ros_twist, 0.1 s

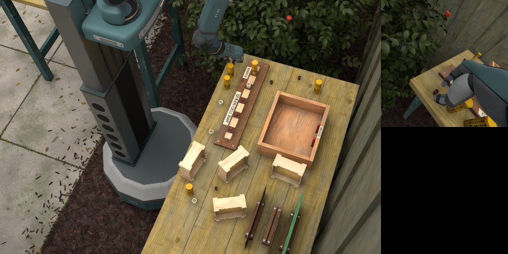R 374 224 37, -6 16 -98, 95 32 0, 14, tips 15 27 124, 15 67 126, 6 44 74. Camera 800 -906 1662, -25 42 -87, 92 39 -8

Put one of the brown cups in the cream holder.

twist: {linear: {x: -0.008, y: 0.019, z: -0.032}, angular: {x: 0.00, y: 0.00, z: 0.09}}
gripper: {position: 0.010}
thumb: {thumb_x: 0.000, thumb_y: 0.056, thumb_z: -0.004}
index: {index_x: 0.013, index_y: -0.055, index_z: 0.000}
middle: {middle_x: 0.000, middle_y: 0.000, middle_z: 0.000}
